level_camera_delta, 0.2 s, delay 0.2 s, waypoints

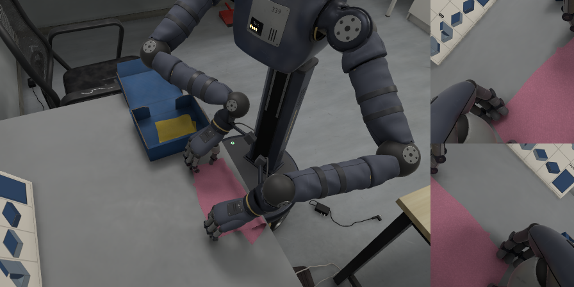R 11 812 584, 0 100 0, -86 0 -52, 36, tips 15 21 125, 21 72 125, 4 72 125, -13 73 122, -28 75 109. L 71 813 388, 0 100 1, 100 0 9, 36, tips 15 -21 125, 21 -72 126, 4 -72 125, -13 -73 121, -28 -74 109. Base. Camera 1633, 4 77 64, 100 -6 0

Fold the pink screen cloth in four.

R500502500501500499501t500499500i500500500m500500500r500500500l500500500 L500502500499499499499t500500500i500500500m500500500l500500500 B500500501
